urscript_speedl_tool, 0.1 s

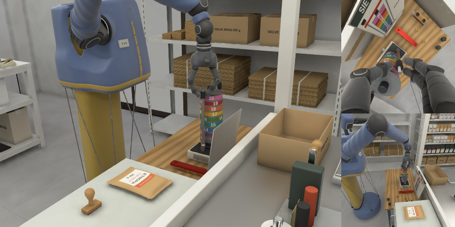R 124 455 1436, -1 100 -1, -100 -1 -2, 26, tips 0 -25 176, 15 24 178, -15 24 178. Base. Camera 1556, -1 36 93, 100 4 0

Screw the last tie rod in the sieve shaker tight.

speedl(in_tool([-0.009, -0.004, 0.006, -0.03, 0.03, -1.81]), a=5)
rq_move(212)
set_thumb([0.000, 0.000, 0.000])
set_index([0.000, 0.000, 0.000])
set_middle([0.000, 0.000, 0.000])
set_base([0.000, 0.000, 0.00])
